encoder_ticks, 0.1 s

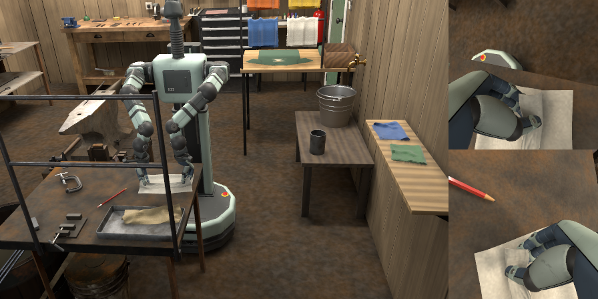R joints 92 -4 45 49 64 -33 111, 559 -99 747, 37 27 -89, -73 -50 -46, 7, tips 13 29 104, 17 49 105, 3 49 105, -11 49 102. L joints 93 0 51 59 65 -26 122, 536 91 748, 41 -23 -88, 77 -43 47, 7, tips 13 -30 104, 17 -49 104, 4 -49 105, -11 -48 102. Torso joints 692. Base. Camera 2013 482 1724, -87 -12 -47, -11 99 -4
3090,2007,2561,2601,2776,1670,3314,7,13,29,104,17,49,105,3,49,105,-11,49,102,3106,2052,2626,2724,2783,1750,3434,7,13,-30,104,17,-49,104,4,-49,105,-11,-48,102,692,0,0,2048

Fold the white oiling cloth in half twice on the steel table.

3089,2000,2556,2590,2777,1661,3311,16,13,24,104,17,54,105,3,54,105,-11,55,102,3106,2046,2623,2713,2784,1742,3430,14,13,-25,104,18,-54,105,4,-53,105,-11,-54,102,692,0,0,2048
